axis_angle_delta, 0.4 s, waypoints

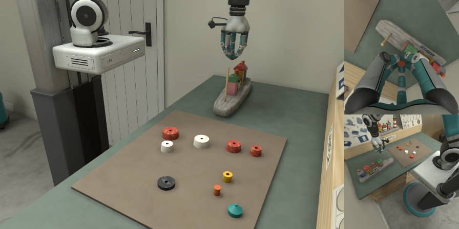R 537 263 1043, 0 -1 -100, 33 94 -1, 8, tips 0 -13 146, 12 -4 146, 7 10 146, -7 10 146, -12 -4 146. Base. Camera 741 -794 1292, -36 82 -44, 91 41 1

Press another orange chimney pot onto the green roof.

position: 0.4 4.1 -4.6; rotation: 0.52 -0.38 0.77 0.8; gripper: 2.7; thumb: 0.0 2.7 -2.0; index: -3.6 1.0 -3.2; middle: -2.0 -2.8 -3.1; ring: 2.1 -3.2 -3.2; little: 3.6 1.0 -3.2
base: 0.0 0.1 0.0
